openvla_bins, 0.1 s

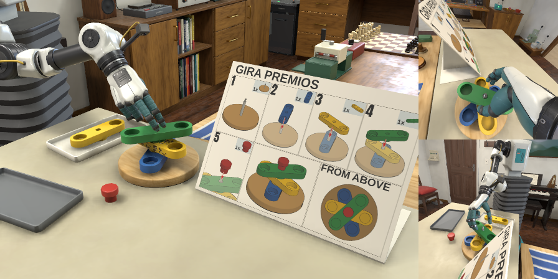R -128 -51 1031, 43 73 53, 31 43 -85, 64, tips 15 8 124, 23 86 125, 6 87 125, -10 40 66, -21 39 60. Base. Camera 544, 0 -90 -44

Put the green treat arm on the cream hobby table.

128 134 131 128 128 128 166 128 126 128 128 129 128 128 128 128 128 129 128 128 127 129 128 128 128
